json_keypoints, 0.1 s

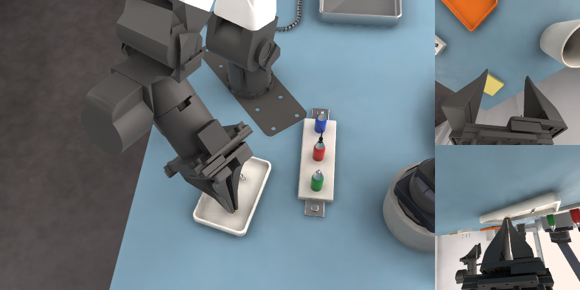R 198 -137 868, -15 74 -66, -98 -20 -1, 4. L 397 296 959, -3 2 -100, 0 100 2, 75. Camera 334 140 1470, -24 -50 -83, -85 52 -7
{"right": {"points": [215.5, -225.6, 947.0, 209.7, -134.9, 867.8, 186.3, -139.7, 867.6]}, "left": {"points": [401.0, 293.7, 1078.9, 397.2, 343.6, 960.0, 397.4, 248.6, 958.0]}}

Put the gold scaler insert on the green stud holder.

{"right": {"points": [212.3, -223.7, 965.9, 205.8, -137.0, 882.6, 186.1, -140.6, 882.7]}, "left": {"points": [401.1, 293.5, 1078.9, 397.3, 343.4, 959.9, 397.4, 248.4, 958.0]}}
